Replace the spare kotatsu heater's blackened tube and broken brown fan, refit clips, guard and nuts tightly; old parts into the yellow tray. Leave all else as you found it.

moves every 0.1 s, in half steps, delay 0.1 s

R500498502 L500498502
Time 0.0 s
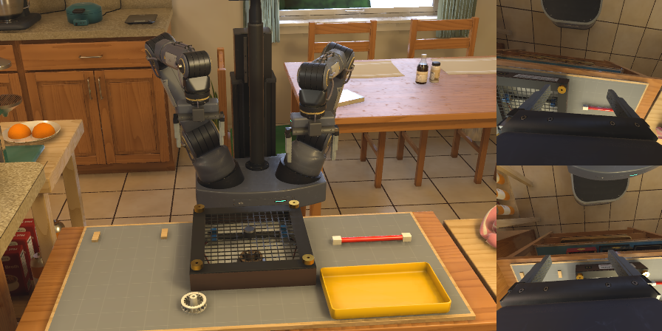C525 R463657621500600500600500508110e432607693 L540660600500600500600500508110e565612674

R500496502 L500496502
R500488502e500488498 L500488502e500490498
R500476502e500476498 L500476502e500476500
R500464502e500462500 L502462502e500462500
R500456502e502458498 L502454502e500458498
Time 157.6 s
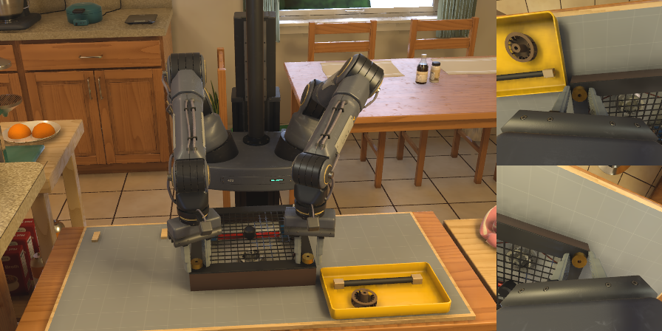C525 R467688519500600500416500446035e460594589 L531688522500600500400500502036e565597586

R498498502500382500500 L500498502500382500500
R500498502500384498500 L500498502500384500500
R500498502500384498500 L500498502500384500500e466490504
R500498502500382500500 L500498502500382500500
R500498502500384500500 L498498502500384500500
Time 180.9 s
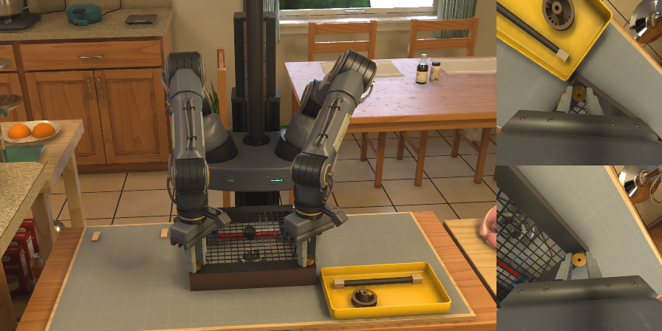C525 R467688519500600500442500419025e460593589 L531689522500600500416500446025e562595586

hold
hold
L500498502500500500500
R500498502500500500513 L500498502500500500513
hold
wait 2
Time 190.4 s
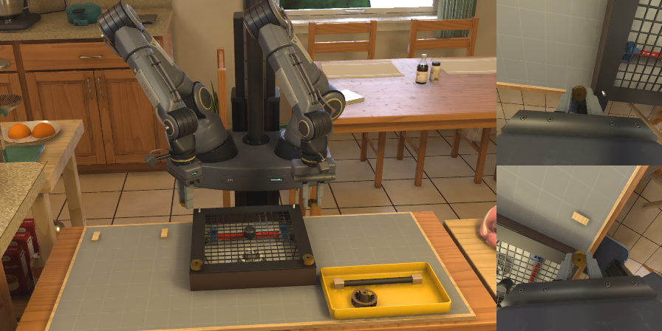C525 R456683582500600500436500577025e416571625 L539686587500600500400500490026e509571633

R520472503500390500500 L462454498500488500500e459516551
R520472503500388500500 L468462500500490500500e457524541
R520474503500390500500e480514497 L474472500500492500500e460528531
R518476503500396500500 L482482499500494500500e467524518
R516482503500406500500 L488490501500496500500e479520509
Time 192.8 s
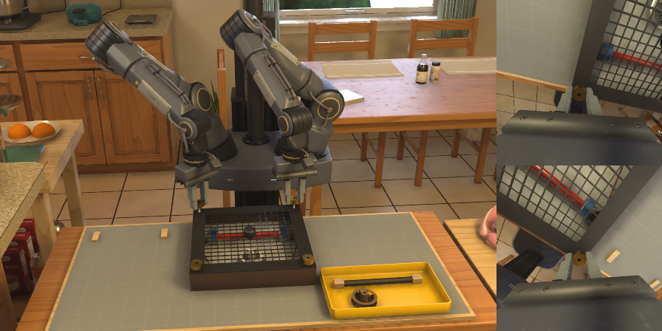C525 R464685583500600500427500432025e409581616 L528685586500600500402500479026e494581641

R502512502 L502514502
R502506502
hold
hold
R502502500500546500500 L500502500500548502500
R502502500500594500500 L500502500500596502500
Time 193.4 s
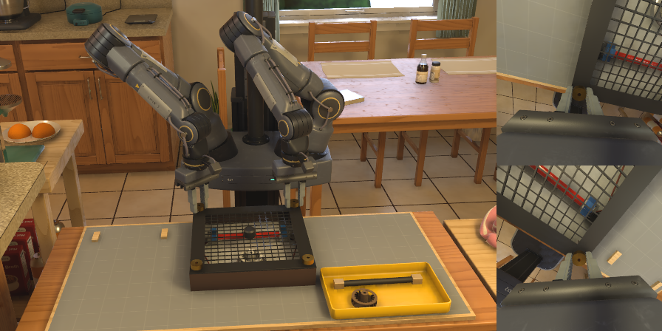C525 R464687583500600500427500432025e409583614 L528687586500600500402500479026e494582639

R502502500500616500500 L500502500500618500500
R502502500498618500500 L500502502500620500500e549464487
R500502500498620500500 L500502502500622502500
R500502500500618500500 L498502502500622502500
R500502500500620500500 L498502502500622502500
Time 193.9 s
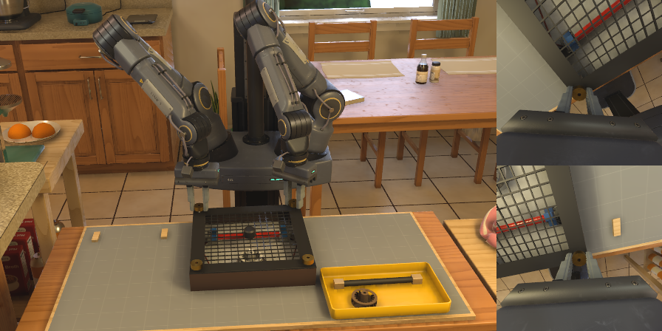C525 R464688583500600500402500519025e415577616 L528688586500600500427500568026e506573636

R500502502500622500500 L498502502500622502500
R500502502500618502500 L498502504500620502500
R500502502500618502500e522488503 L498502504500622502500
R500502502500620500500 L498502504500624500500
R500502502500620500500 L498502504500624500500
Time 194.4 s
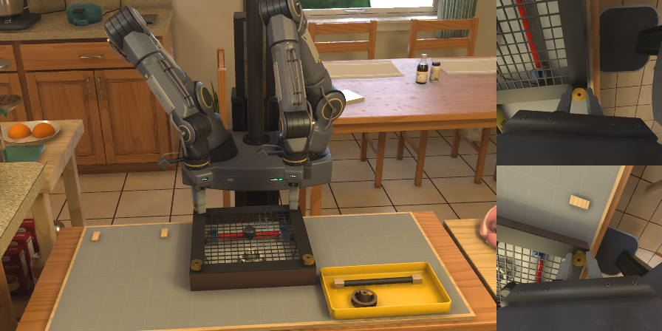C525 R464688583500600500468500595025e421573617 L528688586500600500525500597026e522565632

R500502502500618500500 L498502504502620502500
R500502502500620500500 L500502504502622502500
R500502502500618500500 L500502504500620500500
R500502504500620500500 L500502504500622500500e545498481
R500502504500620500500 L500502504500622500500
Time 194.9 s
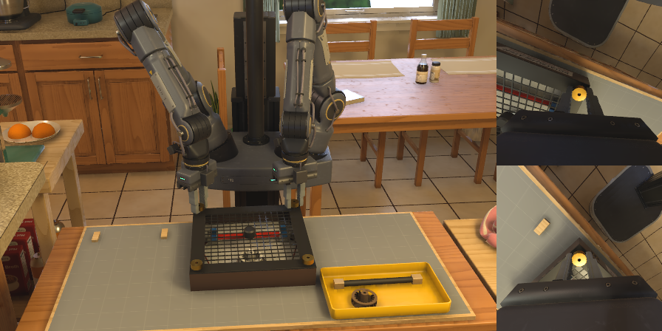C525 R464688583500600500567500574025e428569619 L528688586500600499597500524026e536562627

R500502504500618500500 L500502504500620500500
R500502504500618500500 L502502504502620500500
R500502504500620500500 L502502504500622500500
R502502504500618500500 L502502504500620500500
R502502504500618500500 L502502504500622500500
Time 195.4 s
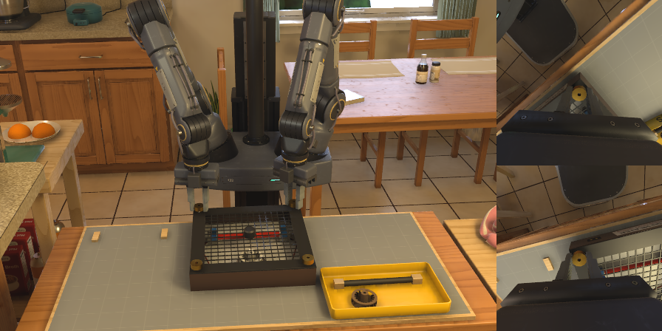C525 R464688583500600500597500477025e436566621 L528688586500600500566500425026e548562622

R502502504500620500500 L502502504500622500500e535508482
R502502504500620500500 L502502502500622500500
R502502504500616500500 L502502502500620500500
R502502504500616500500e534498500 L502502502500620500500
R502502502500620500500 L502502502500622500500
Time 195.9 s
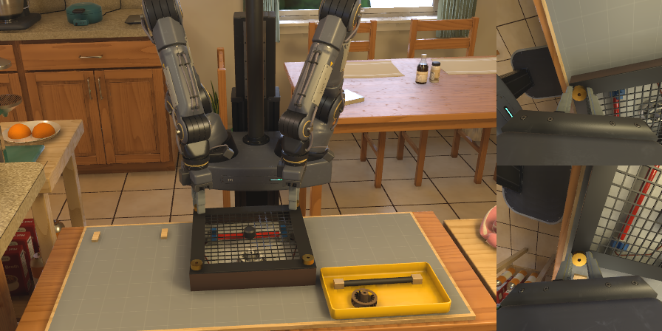C525 R464688583500600500529500404025e445563622 L528688586499600500466500406026e558564618

R502502502500620500500 L502502500498622500500
R502502502500618500500 L502502500498620500500
R502502502500620500500 L502502500498622500500
R502502502500620500500e560502504 L500502500498622500500e527514486
R502502502500610500500e581506507 L500502500498618500500
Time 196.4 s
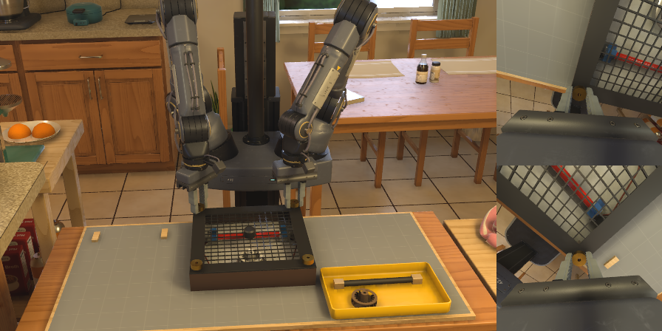C525 R464688583500600500430500429025e456562623 L528688586500600500401500487026e568568614

R502502502500574500500 L500502500500622500500
R502502502500528500510 L500502500500614500510
L500502500498574500500
L500502500498530500500
hold
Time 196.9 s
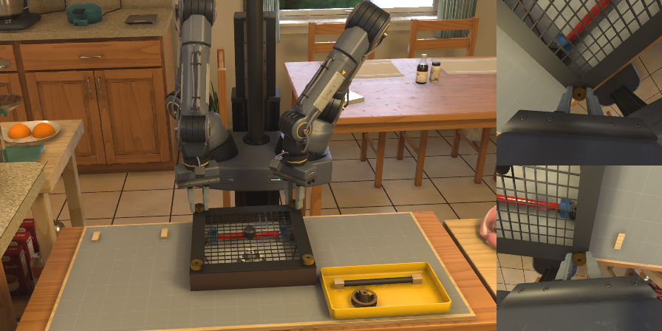C525 R464688583500600500404500473025e466563625 L528688586500600500431500572026e574571611

hold
hold
R500498502500492500500e508502499 L500498502500492500500
R500500500500454500500e502500498 L500498502500454500500
R500500500500412500500 L500498502500410500500
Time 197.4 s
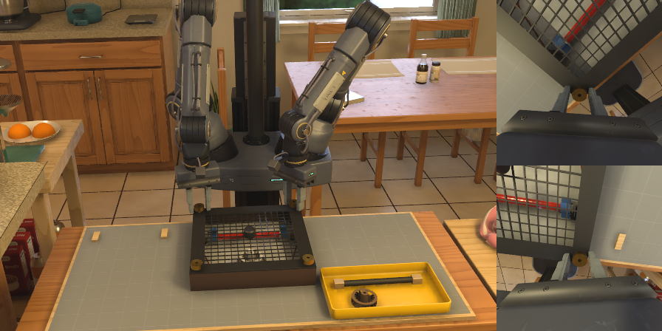C525 R464688583500600500404500471035e467563625 L528688586500600500431500572036e574571611

R500498502500388500500 L498498502500386500500
R498498502500382498500 L498498502500380500500
R500498502500382498500 L500498502500382500500e465484514
R500498502500382500500 L500498502500380500500
R500498502500382500500 L500498502500380500500
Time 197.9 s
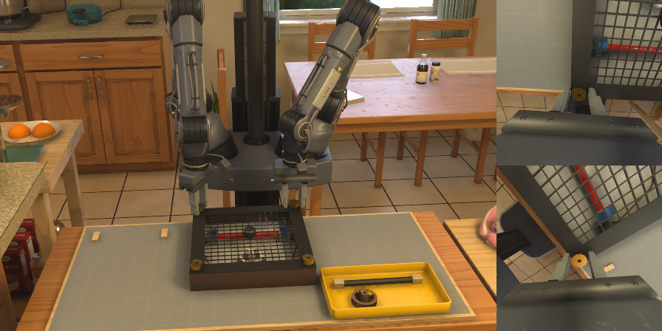C525 R464688583500600500466500406035e457562623 L528688586500600500401500487036e567568614

R500500502500382500500 L500500502500380500500
R500500500500386500500 L500500502500384500500
R500498502500386500500 L500500502500384500500
R500498502500384500500 L500498502500382500500
R498498502500386500500 L500498502500384500500e459492515
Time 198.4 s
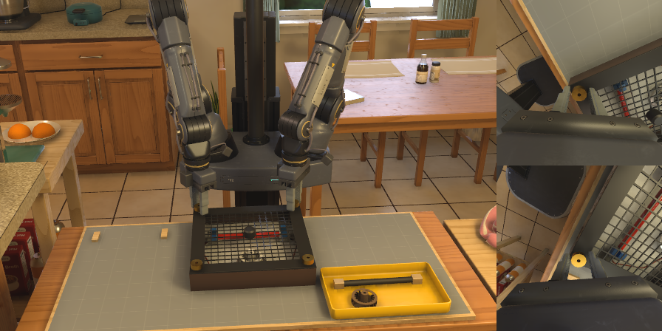C525 R464688583500600500566500425035e447563622 L528688586500600500465500406036e558564618

R500498502500382500500 L500498502500380500500
R500500502502384500500 L500498502502382500500
R500500502502384500500 L500500502502382500500
R500500500500384500500 L500500502500382500500
R500498502500384500500 L500498502500384500500
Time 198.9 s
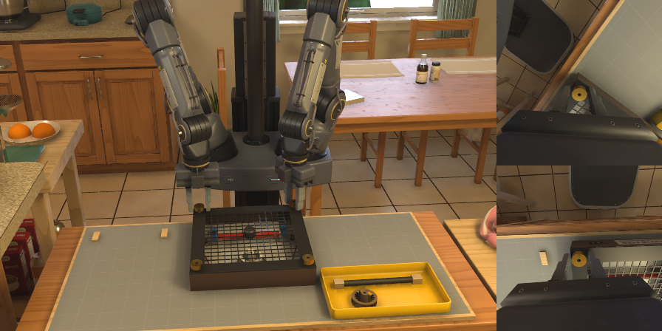C525 R464688583500600500598500520035e438565620 L528688586500600500565500424036e548562622

R500498504500384500500 L502498502500384500500e451500517
R500498502500384500500 L502500502500382500500
R500498502500382500500 L500500502500380500500
R502498500500382500500 L500498502500382500500
R502500502500384500500 L500498502500392500500
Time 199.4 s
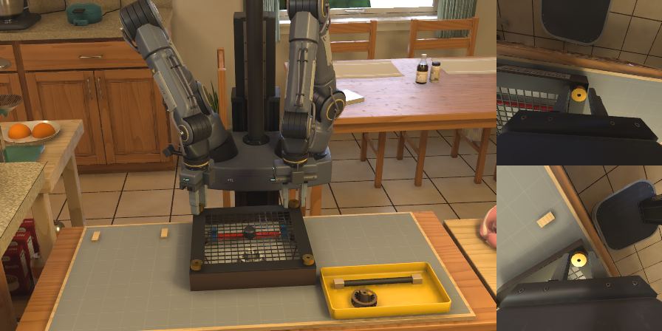C525 R464688583500600500530500595035e430568619 L528688586500600500598500522036e536562627

R500500502500384500500 L500498502500430500500
R500498502500386500500 L500500502500474500500
R500498502500384500500
R502498502500392500487 L502500502500502500487
R500500502500428500500
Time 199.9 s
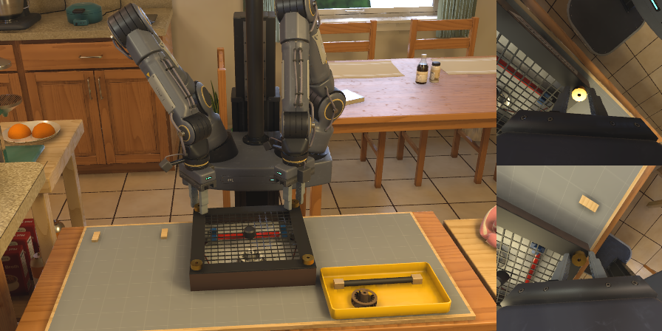C525 R464688583500600500433500574035e423572618 L528688586500600500573500568036e530563629

R502500500500474500500
R502498502 L500498502500500500500
hold
hold
R500498502500500500496 L500498502500500500496
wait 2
R500498502500546500500 L502498502500544500500
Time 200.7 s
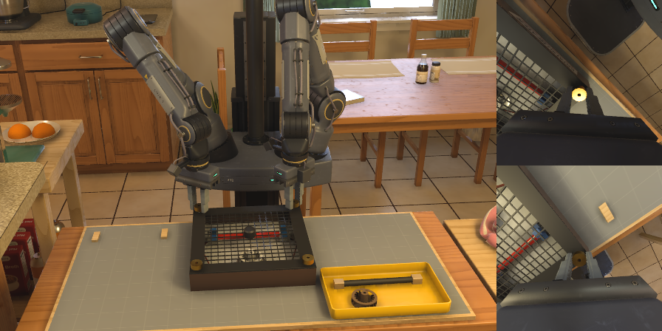C525 R464688583500600500413500549025e421573617 L528688586500600500574500567026e530563629

R502498502500592500500 L502498502500588500500
R502498502500614500500 L502498502500610500500
R500498502500614500500 L500498502500610500500
R500498502500614500500 L500498502500608500500
R500498502500618500500 L500498502500612500500
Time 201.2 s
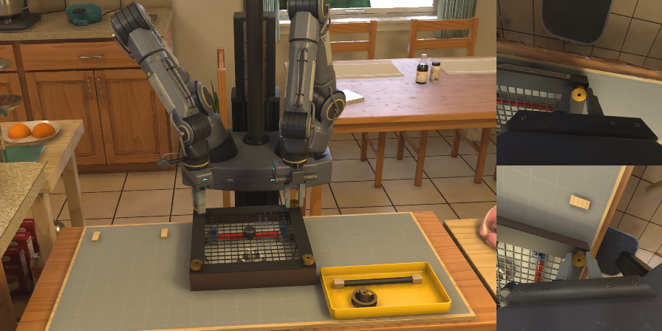C525 R464688583500600500458500591025e426570618 L528688586500600500599500513026e539562626

R500498502500614500500 L500498502500610500500
R502498502500612500500 L500498502500608500500e535502486
R502498502500614500500 L500498502500608500500
R500498502500614500500e522492503 L500498502500608500500
R500498502500616500500 L500498502500612500500
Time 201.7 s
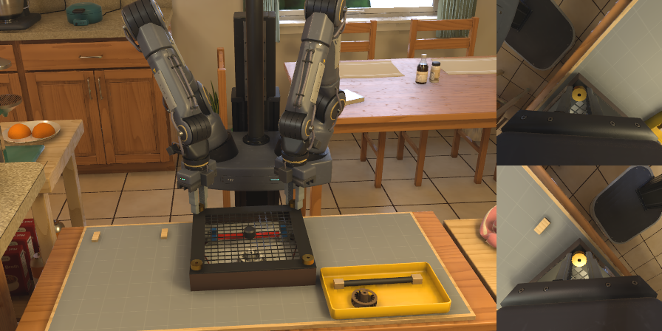C525 R464688583500600500565500576025e433567620 L528688586500600500557500418026e549562622

R500498502500614500500 L500498502500610500500
R500498502500614500500 L500498502500608500500
R502498502500616500500 L500498502500612500500
R502498502500616500500 L500498502500612500500
R502498502500614500500 L500498502500608500500e529510490
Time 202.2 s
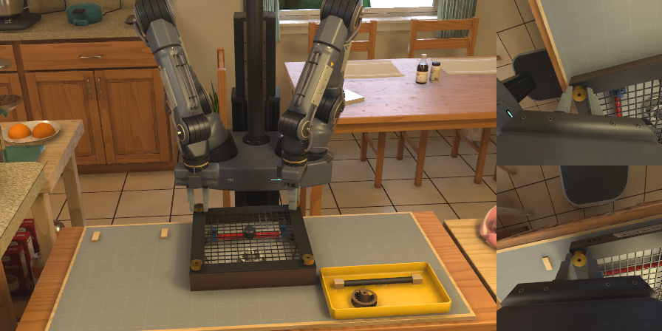C525 R464688583500600500598500482025e440564621 L528688586500600500461500408026e559564618

R500498502500614500500 L500498502500610500500
R500498502500612500500 L500498504500610500500
R500498502500614500500 L500498504500610500500
R502498502500614500500 L500498504500608500500
R502498502500616500500 L500498504500610500500
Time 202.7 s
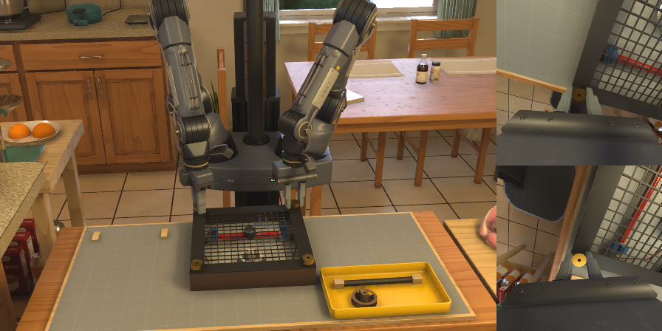C525 R464688583500600500535500406025e450563623 L528688586500600500402500482026e567568615

R502498502500612500500 L500498504500608500500
R502498502500616500500 L500498504500612500500e523512488
R502498502500616500500 L500498504500606500500
R502498502500612500500e542504503 L500498502500566500500e521514489
R502498502500612500500
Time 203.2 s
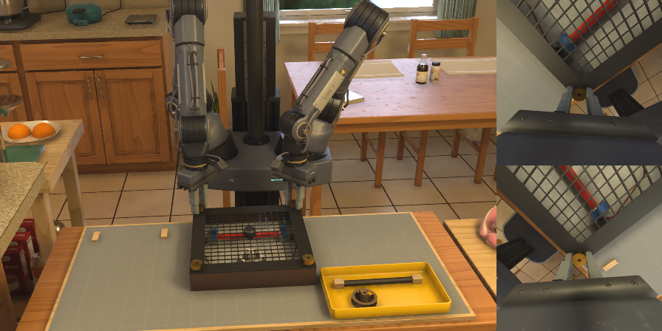C525 R464688583500600500444500417025e462562624 L528688586500600500425500566026e574571611

R500498504500614500500e579514507
R500498504500606500510e605524509 L502498502500500500510
R502498502500568500500
R502498502500526502500
L500498502
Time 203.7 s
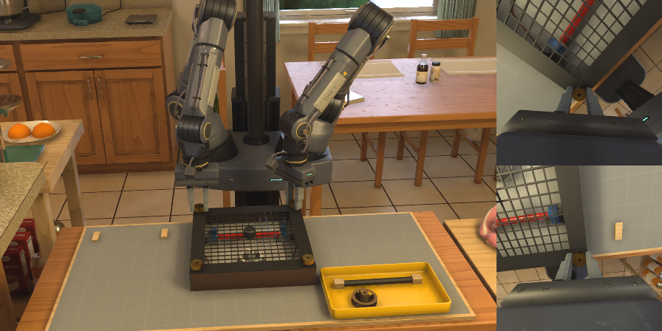C525 R464688583500600500400500502025e479565626 L528688586500600500439500580026e575572611

hold
hold
R498500502500492500500e504504498 L500500502500492500500
R498500502500454500500e498500498 L500498502500454500500
R500500502500412500500 L500498502500412500500
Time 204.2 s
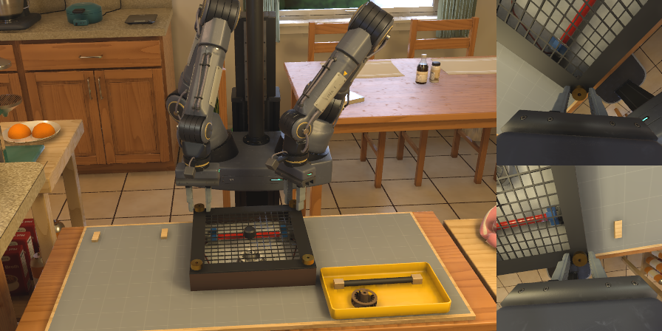C525 R464688583500600500400500503035e481566626 L528688586500600500438500578036e575572611

R500498502500388500500 L498498502500388500500
R498498502500386500500 L498500502500388500500
R498498502502384500500 L498498502500386500500
R498500502500386500500 L498498502500384500500
R500498502500384498500 L500498502500382500500
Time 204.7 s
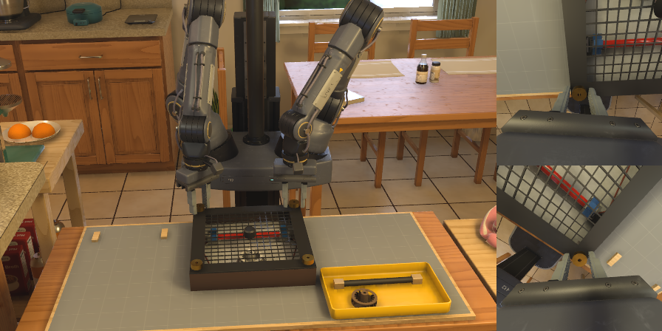C525 R464688583500600500437500422035e470563625 L528688586500600500400500499036e569568614

R500498502500384498500 L500498502500384500500
R500498500500386500500 L500498502500386500500
R500500502500388500500 L500500502500388500500e463488512
R500498502500386500500 L500500502500384500500
R498498502500386500500 L498498502500384500500
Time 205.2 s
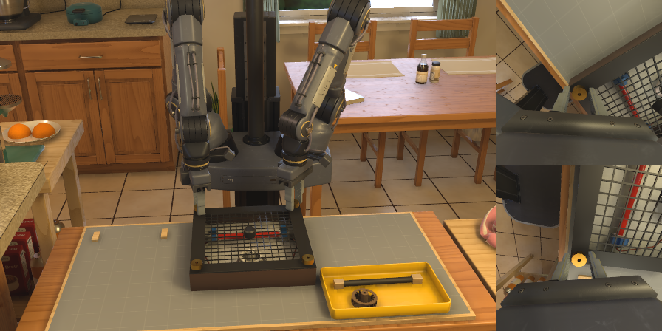C525 R464688583500600500536500407035e457562623 L528688586500600500451500413036e561565617

R500498502500384500500 L500498502502384500500
R500500502500386500500 L500500500500386500500
R500500502500384500500 L500500500500384500500
R500500502500386500500 L500498504500386500500
R500498502500386500500 L500498502500388500500e457496517
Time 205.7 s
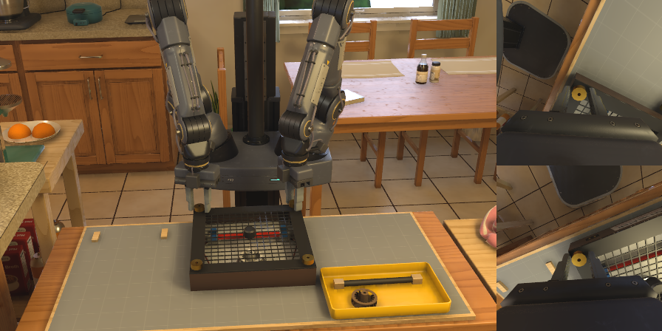C525 R464688583500600500599500484035e447563622 L528688586500600500552500414036e552563620

R500498502500386500500 L500500502500388500500
R500498502500386500500 L500500502500384500500
R500498502500386500500 L500498502502384500500
R500498500500386500500 L500498502500386500500
R500500500500386500500 L500500502500388500500
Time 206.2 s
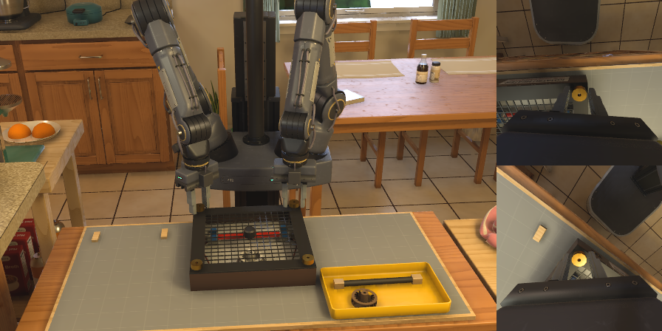C525 R464688583500600500564500577035e437565620 L528688586500600500600500501036e541562625

R500500502500384500500 L500500502500384500500
R500500502500384500500 L502500502500384500500
R500498502500386500500 L502498502500386500500e445510518
R502498502500386500500 L500498502500388500500
R502498502500388500500 L500498502500388500500
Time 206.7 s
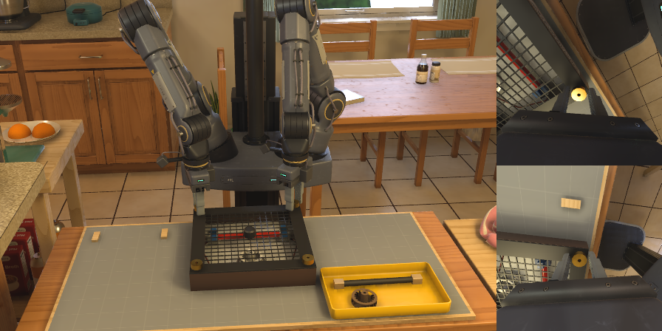C525 R464688583500600500465500594035e429569619 L528688586500600500549500587036e528564629

R502500502500384500500 L500500502500386500500
R500500502500384500500 L502500502500386500500
R500500502500386500500 L500500502500386500500
R500498502500384500500 L500500502500384500500
R500498502500386500500 L502500502500386500500
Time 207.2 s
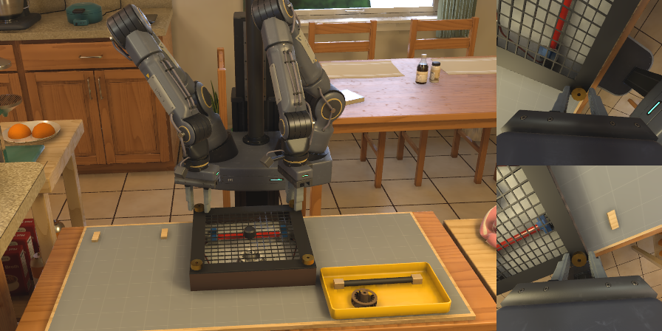C525 R464688583500600500402500518035e423572617 L528688586500600500451500587036e514568634

R502498502500386500500e468522494 L502500502500386500500
R502500502500394500487 L502498502500394500487
R500500502500432500500 L500498500500432500500
R502498502500474500500 L500498500500474500500
L502500502
